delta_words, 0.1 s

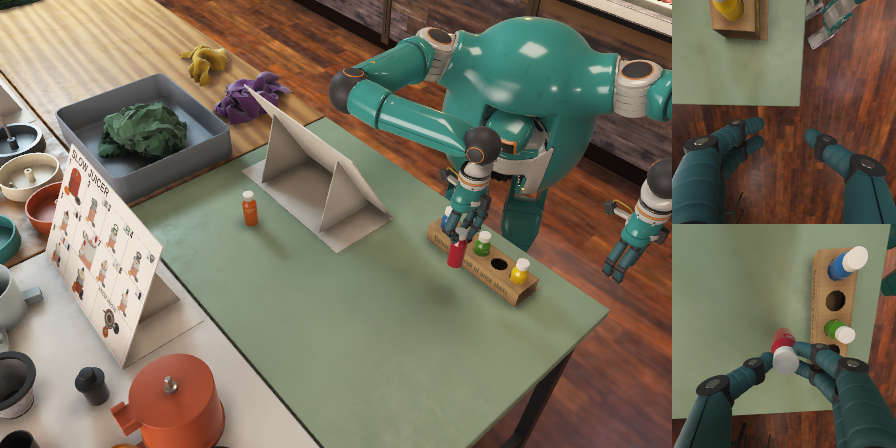R 274 883 879, -1 100 1, 78 0 63, 18, tips 0 -18 145, 12 18 147, -12 16 146. L 593 886 790, 0 100 0, 78 0 62, 44, tips 0 31 146, 12 -30 146, -12 -30 147. Base. Camera 1052, 0 70 72, 100 -1 0

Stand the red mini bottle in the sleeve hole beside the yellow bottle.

R right 52 up 1 tipaway 0 close 15t500511495i500490496m500491496 L open 1t500500500i500500500m500500500 B500500500
